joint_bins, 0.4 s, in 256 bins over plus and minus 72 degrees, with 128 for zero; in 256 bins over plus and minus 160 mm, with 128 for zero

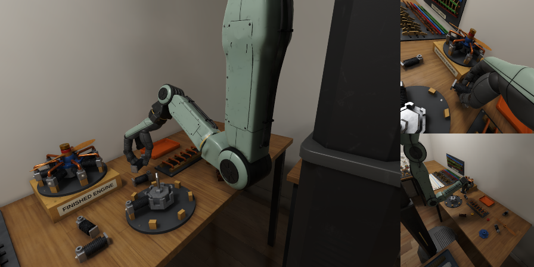R joints 12 -4 120 28 -89 -28, 491 38 109, -7 15 -99, 90 43 1, 23, tips 20 34 148, 30 76 150, 8 76 150, -14 51 67. Torso joints 691. Base. Camera -128 380 475, 63 -68 -38, -75 -66 -5

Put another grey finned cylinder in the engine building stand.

135 130 125 147 97 82 17 128 128 128 128 128 128 128 128 128 128 128 128 128 128 128 128
